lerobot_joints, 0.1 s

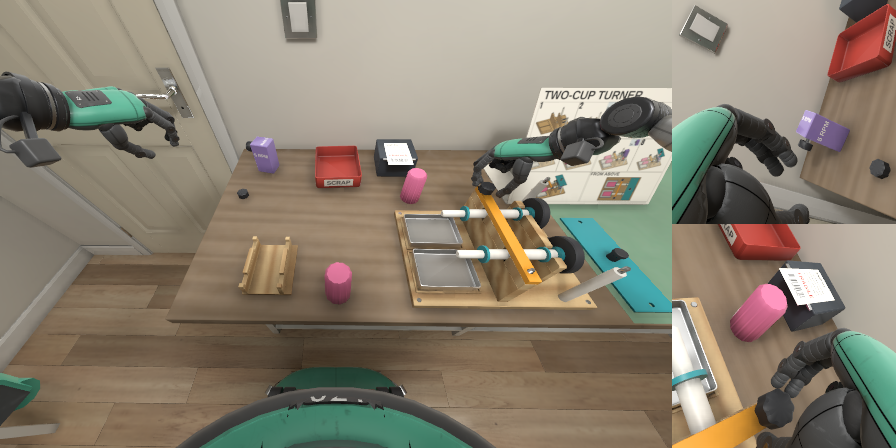R joints 77 79 -74 96 100 -54 -25, 518 -360 138, 0 -1 -100, 79 61 -1, 38, tips 15 20 124, 24 73 126, 7 73 126, -10 40 66, -21 39 59. L joints 46 91 -36 113 98 -40 -30, 520 349 242, 41 7 -91, -68 69 -25, 32, tips 15 -23 124, 23 -70 125, 6 -70 125, -10 -40 66, -22 -39 59. Torso joints 266. Base. Head 0 46. Camera 123 0 493, 62 0 -78, 0 -100 0
{"right_j1.pos": 76.8, "right_j2.pos": 78.7, "right_j3.pos": -73.5, "right_j4.pos": 96.5, "right_j5.pos": 100.4, "right_j6.pos": -54.0, "right_j7.pos": -25.3, "right_grip.pos": 40, "right_thumb_x.pos": 15.2, "right_thumb_y.pos": 20.0, "right_thumb_z.pos": 124.5, "right_index_x.pos": 24.0, "right_index_y.pos": 73.2, "right_index_z.pos": 125.5, "right_middle_x.pos": 6.7, "right_middle_y.pos": 73.0, "right_middle_z.pos": 125.7, "right_ring_x.pos": -9.6, "right_ring_y.pos": 40.1, "right_ring_z.pos": 65.7, "right_little_x.pos": -21.5, "right_little_y.pos": 39.0, "right_little_z.pos": 59.4, "left_j1.pos": 46.4, "left_j2.pos": 91.3, "left_j3.pos": -35.7, "left_j4.pos": 112.7, "left_j5.pos": 98.0, "left_j6.pos": -39.6, "left_j7.pos": -30.1, "left_grip.pos": 33, "left_thumb_x.pos": 14.9, "left_thumb_y.pos": -23.3, "left_thumb_z.pos": 123.8, "left_index_x.pos": 23.4, "left_index_y.pos": -70.2, "left_index_z.pos": 125.2, "left_middle_x.pos": 6.5, "left_middle_y.pos": -70.3, "left_middle_z.pos": 124.9, "left_ring_x.pos": -9.7, "left_ring_y.pos": -39.9, "left_ring_z.pos": 66.1, "left_little_x.pos": -21.6, "left_little_y.pos": -39.3, "left_little_z.pos": 59.3, "t1.pos": 265.9, "forward.pos": 0.0, "left.pos": 0.0, "turn_left.pos": 0.0, "pan.pos": 0.0, "tilt.pos": 45.8}

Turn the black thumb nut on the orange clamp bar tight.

{"right_j1.pos": 77.8, "right_j2.pos": 70.9, "right_j3.pos": -72.4, "right_j4.pos": 82.1, "right_j5.pos": 115.0, "right_j6.pos": -68.7, "right_j7.pos": -59.9, "right_grip.pos": 40, "right_thumb_x.pos": 15.4, "right_thumb_y.pos": 19.4, "right_thumb_z.pos": 124.5, "right_index_x.pos": 24.0, "right_index_y.pos": 73.8, "right_index_z.pos": 125.5, "right_middle_x.pos": 6.7, "right_middle_y.pos": 72.9, "right_middle_z.pos": 125.7, "right_ring_x.pos": -9.6, "right_ring_y.pos": 40.9, "right_ring_z.pos": 66.2, "right_little_x.pos": -21.3, "right_little_y.pos": 39.1, "right_little_z.pos": 59.5, "left_j1.pos": 46.3, "left_j2.pos": 91.1, "left_j3.pos": -35.8, "left_j4.pos": 112.6, "left_j5.pos": 97.9, "left_j6.pos": -39.4, "left_j7.pos": -30.2, "left_grip.pos": 33, "left_thumb_x.pos": 15.0, "left_thumb_y.pos": -23.1, "left_thumb_z.pos": 123.8, "left_index_x.pos": 23.4, "left_index_y.pos": -69.9, "left_index_z.pos": 125.1, "left_middle_x.pos": 6.6, "left_middle_y.pos": -69.6, "left_middle_z.pos": 124.9, "left_ring_x.pos": -9.7, "left_ring_y.pos": -39.9, "left_ring_z.pos": 66.2, "left_little_x.pos": -21.4, "left_little_y.pos": -39.3, "left_little_z.pos": 59.0, "t1.pos": 267.3, "forward.pos": -0.1, "left.pos": -0.1, "turn_left.pos": 0.0, "pan.pos": 0.0, "tilt.pos": 45.8}
